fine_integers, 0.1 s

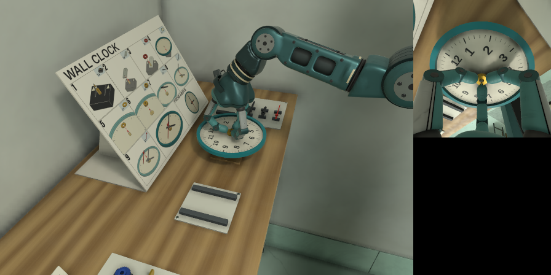R 396 368 910, -1 0 -100, -38 -92 0, 16, tips 0 -17 136, 14 8 136, -14 8 136. Base. Camera -207 576 1354, 79 -19 -58, -24 -97 -2
39582,36833,91021,30803,-6166,-109,1623,0,-1709,13554,1413,816,13601,-1372,792,13590,0,0,0

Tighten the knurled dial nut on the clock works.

39584,36837,90811,31362,1468,-105,1976,0,-1841,13550,1605,911,13594,-1546,877,13592,-18,0,2
